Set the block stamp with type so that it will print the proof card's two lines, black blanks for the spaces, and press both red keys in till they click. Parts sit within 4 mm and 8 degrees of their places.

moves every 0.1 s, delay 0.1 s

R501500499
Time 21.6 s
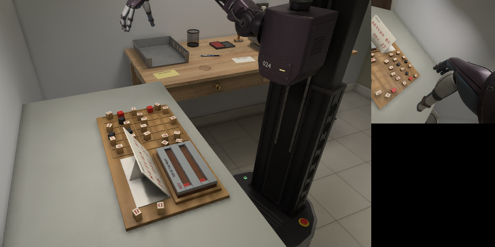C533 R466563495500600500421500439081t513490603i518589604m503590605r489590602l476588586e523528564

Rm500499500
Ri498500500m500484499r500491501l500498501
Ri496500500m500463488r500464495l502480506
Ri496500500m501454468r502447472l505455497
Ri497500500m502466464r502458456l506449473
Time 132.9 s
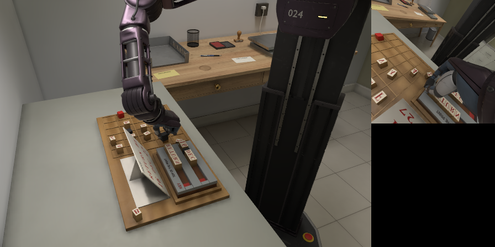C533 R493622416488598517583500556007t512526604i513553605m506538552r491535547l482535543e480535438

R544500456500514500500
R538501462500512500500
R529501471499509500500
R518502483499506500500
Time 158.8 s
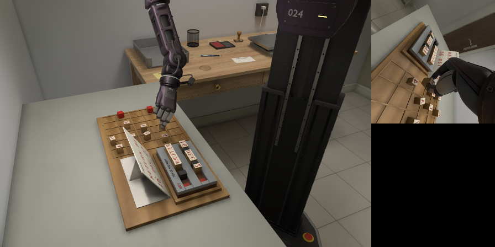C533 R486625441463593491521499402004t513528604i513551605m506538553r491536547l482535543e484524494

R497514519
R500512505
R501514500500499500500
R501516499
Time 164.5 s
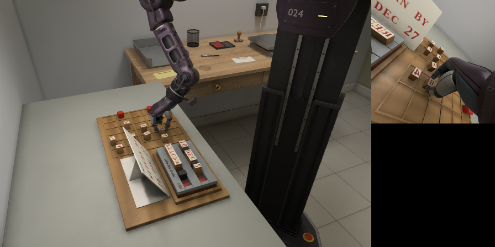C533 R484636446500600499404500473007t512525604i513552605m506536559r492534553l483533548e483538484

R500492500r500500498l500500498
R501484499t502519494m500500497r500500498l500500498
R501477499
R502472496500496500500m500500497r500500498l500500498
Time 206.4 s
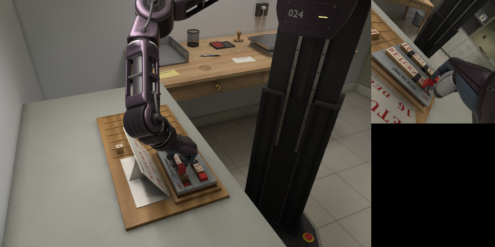C533 R505622382500600501590500543007t513525604i513552605m505538553r492535547l482535543e488538421

R508502490499506500500
hold
hold
hold
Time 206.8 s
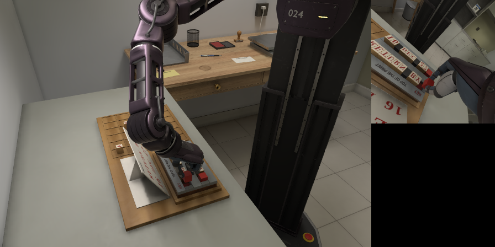C533 R506623380500600500593500538007t513525604i513552605m505538553r492535547l482535543e490539420

R501499500500500500500
hold
R502500501
R502500503500501500500
R502503504
R501507503
R501510502
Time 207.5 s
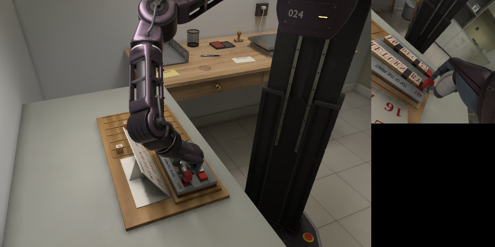C533 R507624381500600500593500537007t513525604i513552605m505538553r492535547l482535543e489540420

R501509502
R500506502
R501505501
R501503500
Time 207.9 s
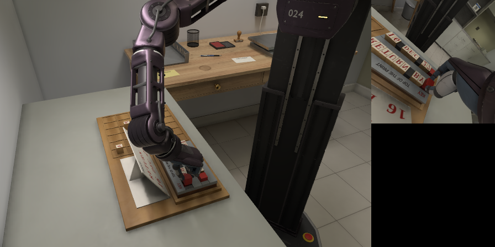C533 R506627381500600500593500537007t513525604i513552605m505538553r492535547l482535543e491542420

R501502500
R501502500
R501503500
hold
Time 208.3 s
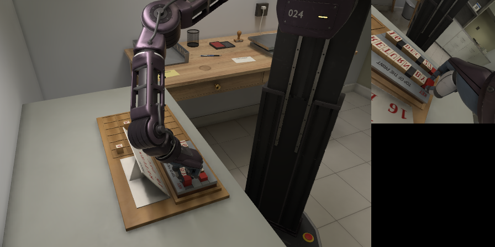C533 R506628381500600500593500537007t513525604i513552605m505538553r492535547l482535543e491543420

hold
hold
R502503501t504525490i505475488r499501500
R502506501499500501500t505529487i506471485
R502509501t504530486i506470484
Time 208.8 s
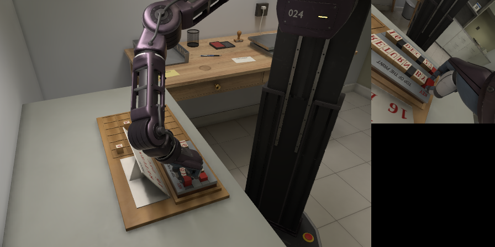C533 R506629381500600500593500537007t513525604i513552605m505538553r491536547l482535543e492543420

R501511501
R501512501t504530486
R501511501
R501511502
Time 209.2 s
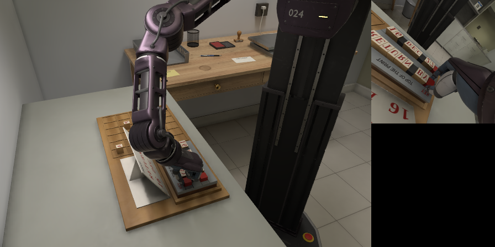C533 R506631381500600499593501537007t513525604i513551605m505538553r491536547l482535543e493545419

R501511501
hold
hold
R501508501t502524491i504478490
R501505501t500509498i501492498
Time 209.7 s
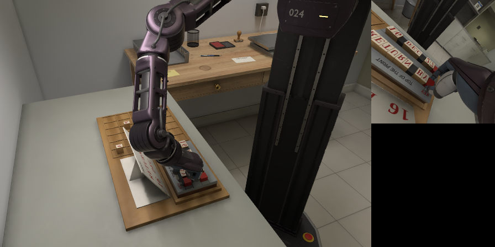C533 R506631381500600499593501537007t513525604i513551604m505538553r491536547l482535543e493545419

R501503501t500499500i500501500
R501501501t500497500i500503500
Rt500496500i500505500
R501500501
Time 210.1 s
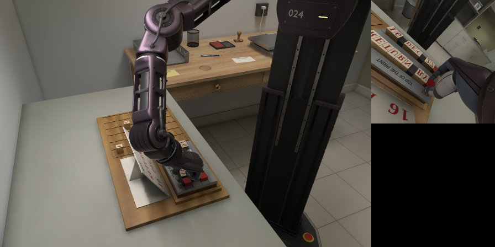C533 R506631381500600499593501537011t513522604i513553605m505538553r491536547l482535543e492544420

R501498501t501497500
R501495500t501497500i500503501
R501491500t500499500m500499502r500500501l500500501
R501488500i500502500m500500505r500499504l500499503
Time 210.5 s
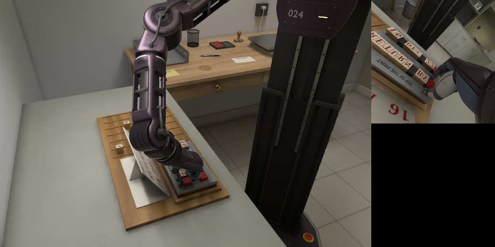C533 R506630381500600499593501537016t514519604i513557605m505538553r491536547l482535543e491543420

R500483499t499501500m500500505r500499503l500499502
R499480498m500500505r500499505l501499504
R500485498i499501500m500499504l500500503
Rm500499503r500499504
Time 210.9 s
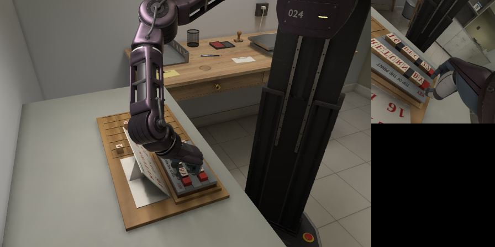C533 R506623381499600499593501537016t513519604i513558605m505537559r491535552l482533547e488539421

Rm500500502l500500501
Rl501500501
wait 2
Rl500499501
R502500502
hold
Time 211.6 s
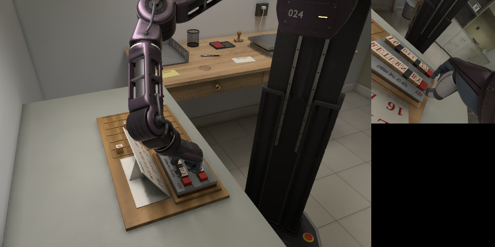C533 R506623381500600499593501537016t513519604i512559605m505537562r491534555l482533550e488539421

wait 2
Ri500501500
Rt513506500i500507501m500500504r500500501
Rt533520494i501528497m498509527r500500514l501498504
Rt541537482i503547487m496545543r498523541l498506524
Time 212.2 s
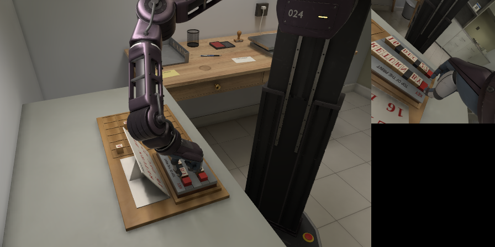C533 R506623381500600499593501537015t521522604i512564606m505536565r491533556l482533550e488539422

Rt529548468i507547480m498582524r494566538l489536537
Rt502550463i507530482m500581494r495582512l482565519
Rt494532474i507514488r496563486l485559498
Rt490515488i504503497m501509493r500520490l496531489
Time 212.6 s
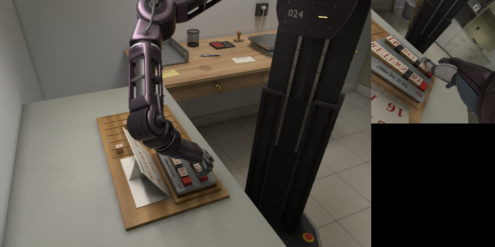C533 R506623381500600499593501537028t557578568i519616586m503620594r486605596l467580587e488539422

Rt496501501i499491508m500493505r500503497l500511492
Rt496490508i493466521m500462517r501480511l501499501
Rt491477511i492441521m501427500r503441506l506468511
Rt481467507i496435510m502425469r505423477l513439496
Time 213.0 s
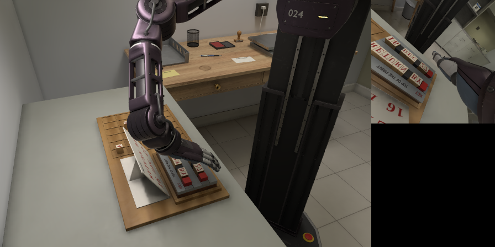C533 R506623381500600499593501537006t548580569i516596601m503599604r486603596l466596578e488539422

Rt473463498i500457500m502455461r505445459l513443472
Rt480473496i501483498r502479465l503469465
Rt489486496i500494498m500498492l504493478
Rt495496497m500499495r500499494l503500495
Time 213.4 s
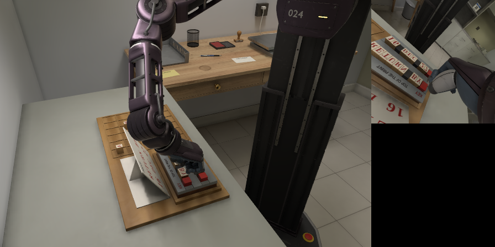C533 R506623381500600499593501537000t523540571i514542605m505537567r491534560l479532555e488539422

R501500500t498499498r500500496l502500497
R500502499i500501500m500500497
R500505499501500499500t499500498i500501500
R501508499i500501500
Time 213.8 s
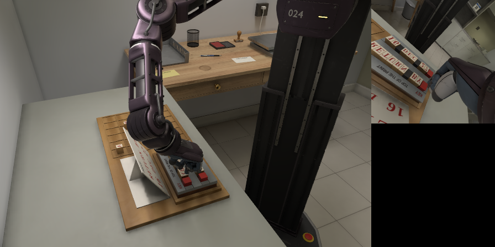C533 R506623381500600499593500537000t520537570i515539604m505537563r491533556l481532550e489539421

R501510500
R501511500t499501499i500501500
R501511501t499501499i500501500
R502511501i500501500
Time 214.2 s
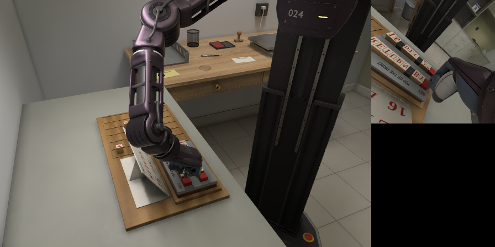C533 R506627381501600500593499537000t519536569i515538604m505537562r491533555l482532550e492543420

R502510500t499501499i500501500
R501510500i500501501
Ri499503501
Ri499504502
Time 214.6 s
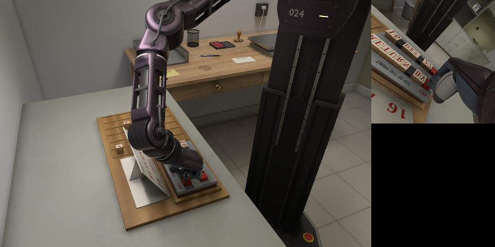C533 R507628381501600500593499537000t518536568i516534602m505537562r491533555l482532550e493544419

Ri498507503
Ri498508503
R498505499i498510503
R499498499i498508503
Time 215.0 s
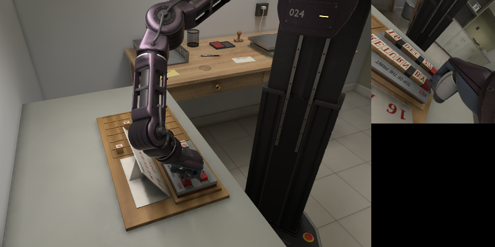C533 R507628381501600500593499537000t518537568i515535603m505537562r491533555l482532550e492544419

R501491500i498508503e493488503
R506485502i498508502
R514483506i499502501
R525489511i500499500
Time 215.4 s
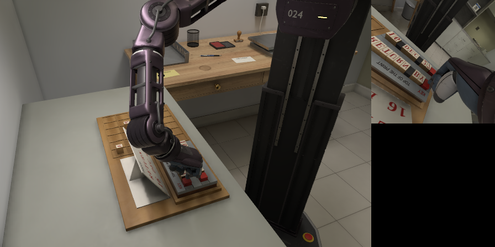C533 R507625381500600500593499537000t518537568i514542605m505537562r491533555l482532550e489539421

R528496512i500498499
R522501509
R513505505
R506509502
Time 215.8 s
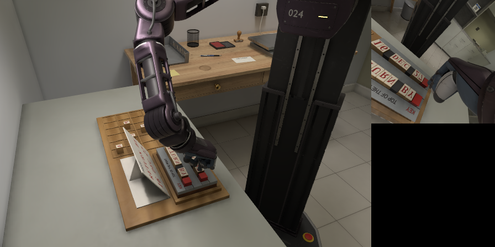C533 R516624385500600500593500537000t518537568i515539604m505537562r491533555l482532550e487538423

R503512501i500501500
R501511500
R501511500i500501500
R501511500i500501500
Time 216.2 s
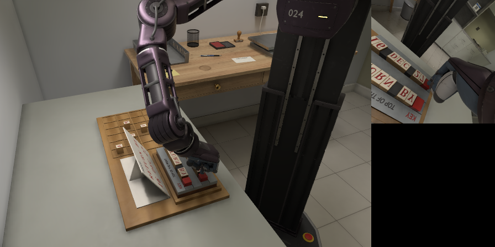C533 R516628385501600500593499537000t518537568i515538604m505537562r491533555l482532550e489541422

R501510500i500501500
R500510500
Ri499504502
Ri499505502
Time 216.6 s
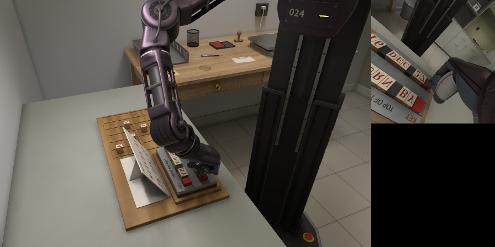C533 R517628385501600500593499537000t517536568i516535602m505537562r491533555l482532550e490541421

hold
R498509500i499507502
R498503500i498508503
R498496500
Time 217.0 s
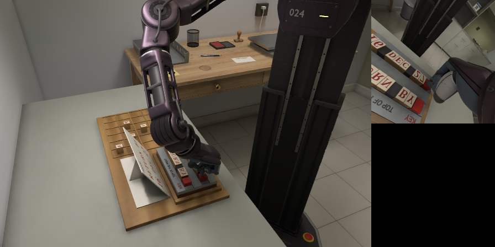C533 R517628385500600500593500537000t517536568i515535603m505537562r491533555l482532550e489541422

R499489500i498508502
R503480501i498508502
R514467510i500501500
R524458520i500499500
